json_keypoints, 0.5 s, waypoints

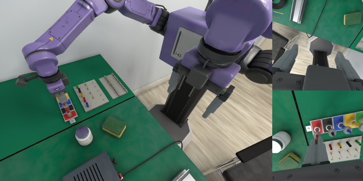R 639 -262 131, 0 0 -100, -17 -99 0, 4. L 431 137 340, 0 0 -100, 0 -100 0, 94. Base. Camera 692 182 600, -51 -44 -74, -71 70 7
{"right": {"points": [639.8, -262.2, 251.2, 641.4, -250.6, 131.2, 637.3, -274.1, 131.3]}, "left": {"points": [431.0, 137.1, 460.1, 431.1, 80.1, 340.1, 431.0, 194.1, 340.1]}, "base": [0.0, 0.0, 0.000]}

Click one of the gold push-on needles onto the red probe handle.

{"right": {"points": [640.2, -262.0, 238.0, 641.5, -252.3, 118.0, 638.1, -272.0, 118.0]}, "base": [0.1, 0.0, 0.000]}
